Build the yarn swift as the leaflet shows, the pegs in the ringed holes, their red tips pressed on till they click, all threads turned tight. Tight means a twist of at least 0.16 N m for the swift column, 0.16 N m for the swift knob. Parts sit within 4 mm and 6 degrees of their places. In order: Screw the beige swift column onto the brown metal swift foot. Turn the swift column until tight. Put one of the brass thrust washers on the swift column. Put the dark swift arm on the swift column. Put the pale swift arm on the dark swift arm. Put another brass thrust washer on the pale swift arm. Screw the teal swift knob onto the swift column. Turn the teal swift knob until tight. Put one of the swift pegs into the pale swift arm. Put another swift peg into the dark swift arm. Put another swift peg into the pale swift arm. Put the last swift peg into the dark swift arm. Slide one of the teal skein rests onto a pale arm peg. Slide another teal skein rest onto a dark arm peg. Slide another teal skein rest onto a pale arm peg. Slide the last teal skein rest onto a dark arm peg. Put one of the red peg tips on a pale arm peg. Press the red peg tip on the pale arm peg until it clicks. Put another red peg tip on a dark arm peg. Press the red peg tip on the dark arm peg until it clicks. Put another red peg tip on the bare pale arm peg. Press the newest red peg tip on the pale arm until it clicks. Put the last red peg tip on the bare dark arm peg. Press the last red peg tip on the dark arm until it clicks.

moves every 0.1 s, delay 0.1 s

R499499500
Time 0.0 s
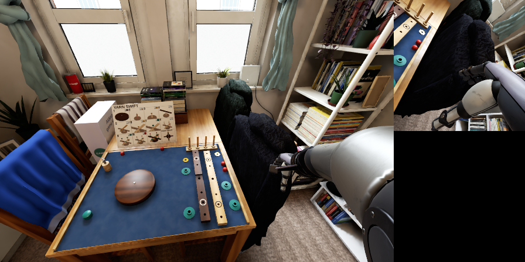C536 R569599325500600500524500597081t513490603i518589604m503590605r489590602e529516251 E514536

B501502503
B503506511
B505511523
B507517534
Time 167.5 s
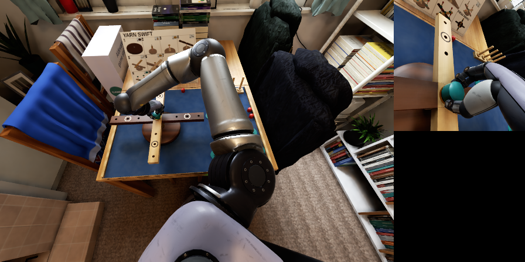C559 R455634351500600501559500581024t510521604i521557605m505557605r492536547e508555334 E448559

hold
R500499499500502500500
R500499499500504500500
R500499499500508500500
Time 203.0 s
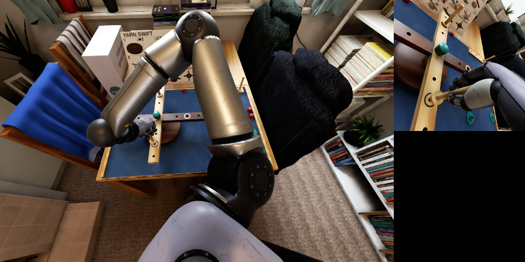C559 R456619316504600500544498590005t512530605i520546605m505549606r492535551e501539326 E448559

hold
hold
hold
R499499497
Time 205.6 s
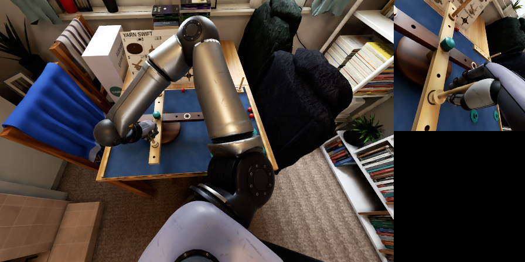C559 R456624316503600495544503590005t511530605i520548606m505547605r492535551e502542327 E448559

Ri499496499m501497499
hold
hold
R500497499
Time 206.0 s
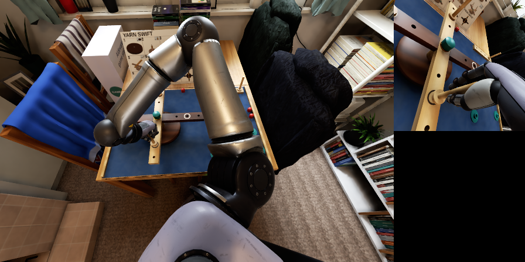C559 R456623316503600495544503590005t511530605i520547606m506547606r492535551e502542327 E448559

R500493499
R500490499
R500489499
R500492499
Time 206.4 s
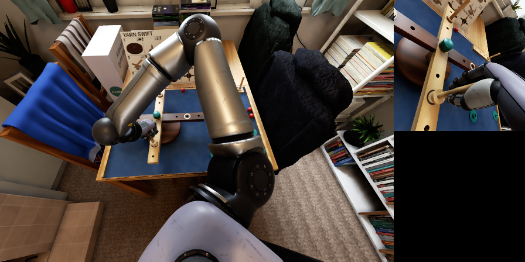C559 R457621316503600495544503590005t511530605i520547606m506547606r492535551e503540327 E448559

hold
Rt502506498
hold
hold
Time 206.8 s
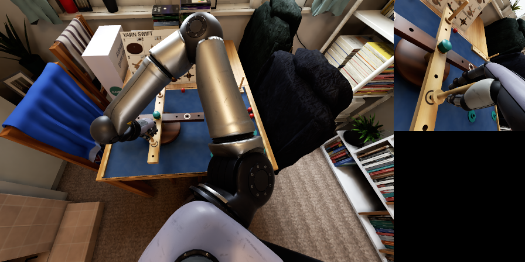C559 R457620316503600495544503590005t512530605i520547606m506547606r492535551e504540327 E448559

R499498498502500500500
R499498498504500500500
R499499497504500500500
R499501498503500500500
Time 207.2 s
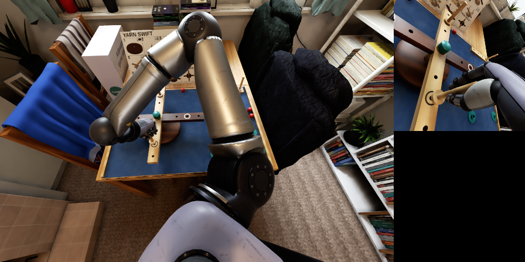C559 R456620316502600499544500590005t512530605i520547606m506547606r492535551e502539326 E448559

R500501498502500500500
hold
hold
hold
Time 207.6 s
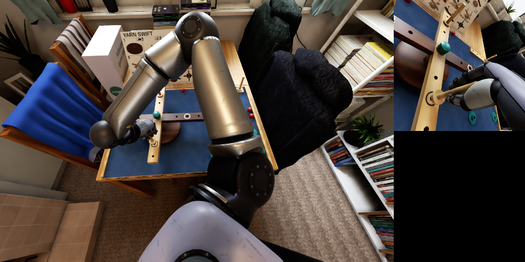C559 R456620316503600500544499590005t512530605i520547606m506547606r492535551e501539326 E448559

R500500500
R500501500
R500502500
R500504499
R500506499
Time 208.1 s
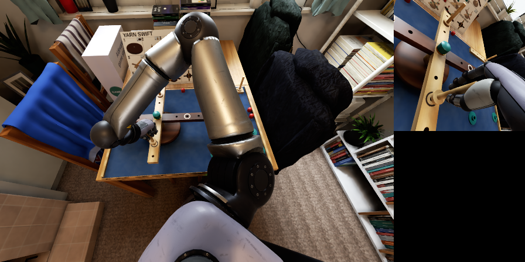C559 R457621316503600500544499590005t512530605i520547606m506547606r492535551e501540326 E448559

R500508499
R500510499
R500510499
R500507499
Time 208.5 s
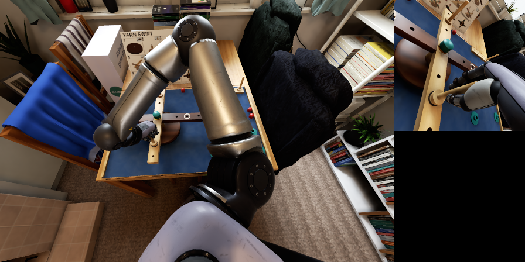C559 R457624316503600500544499590005t512530605i520547606m506547606r492535551e500541326 E448559

hold
hold
hold
Rt501505499i499497499m499499499
R500498499t500502500i500499500m500499500
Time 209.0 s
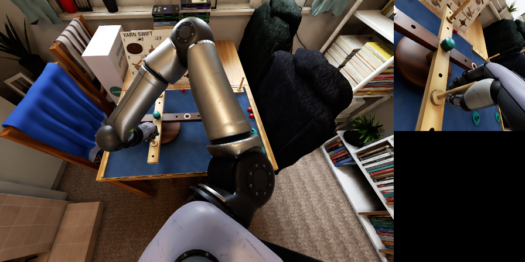C559 R457625316503600500544499590005t512530605i520547606m505547606r492535551e499542326 E448559

R500497499t500499500i500501500m500501500
R500495499t500498500i500502500m501502500
R500484499t500496500i500503500m500504500
R500470499t500496500i500504500m500505500
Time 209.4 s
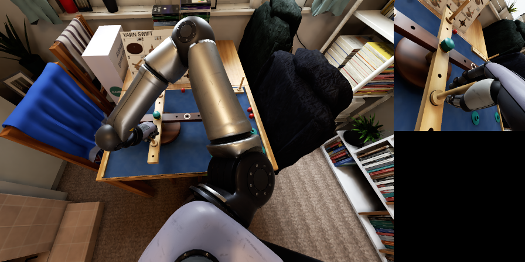C559 R457623316502600500544499590010t512527605i520550606m506549606r492535551e500541326 E448559

R500452499t500491499i500510499m500510499r500499502e521482497
R503442502t500493499r500499503e528480497
R518452516r500499504e542482499
R535472531t500499500i500502500e557491503
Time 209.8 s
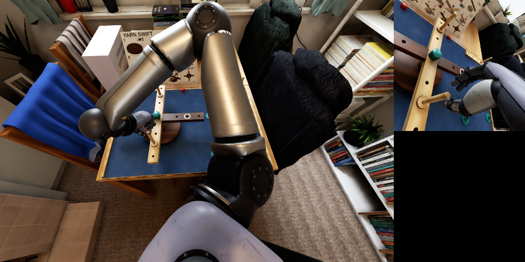C559 R459606318502600500544499590026t512520604i520559605m506558605r492534554e511534325 E448559

R547493543m499500500e567508509
R552505548500500500500
R554511550
R554513549
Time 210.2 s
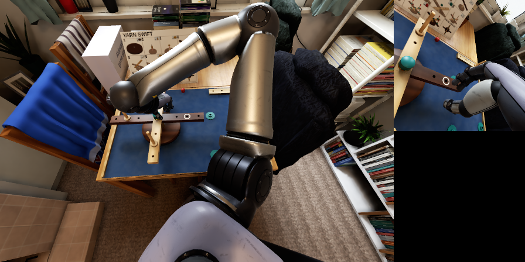C559 R479606338502600499544500590026t512520605i520559605m505559605r492534555e536541328 E448559

R552513547e571571500
R550513546501500500500
R549514547501500500500e551602484
R551515548e540588474
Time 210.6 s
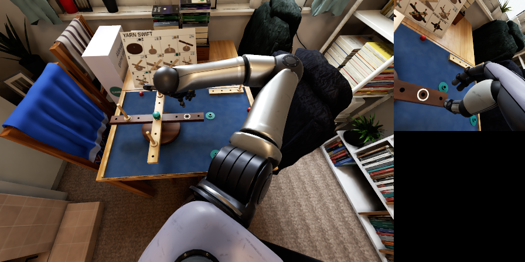C559 R494609353500600499543501590026t512520605i520559605m505559605r492534555e559570327 E448559

R555516549e531564469
R558514550
R558513551501501499500
R557513551
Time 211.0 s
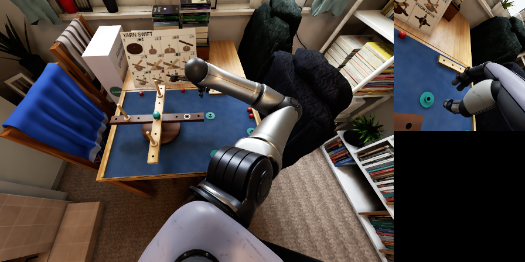C559 R514615371500600499544501590026t512520605i520559605m505559605r492534555e569590316 E448559

R556513552
R556513551
R556513551
R555513551
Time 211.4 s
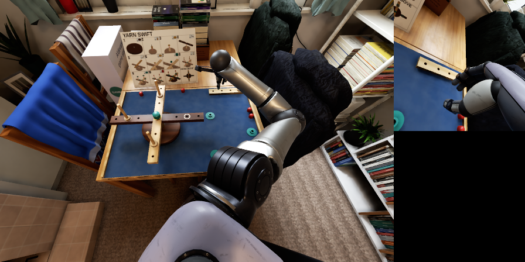C559 R534620389500600499544501590026t512520605i520559605m505559605r492534555e572593312 E448559

R555512552501501500500e495494508
R554512551
R553512551
R551513549
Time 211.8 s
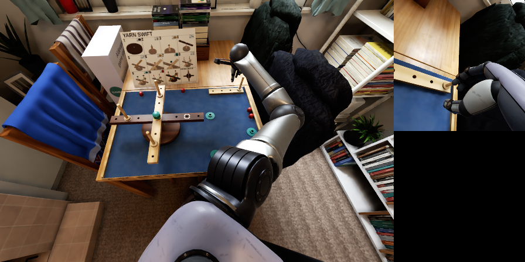C559 R553625408500600498544502590026t512520605i520559605m505559605r492534555e569589316 E448559

R543515541502500500500
R533517530
R522511518
R513503509
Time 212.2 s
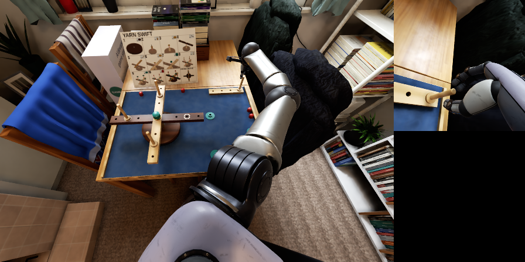C559 R566632419499600498544502590026t512520605i520559605m505559605r492534555e562579324 E448559

R505498503502501499500
hold
R500498499
hold
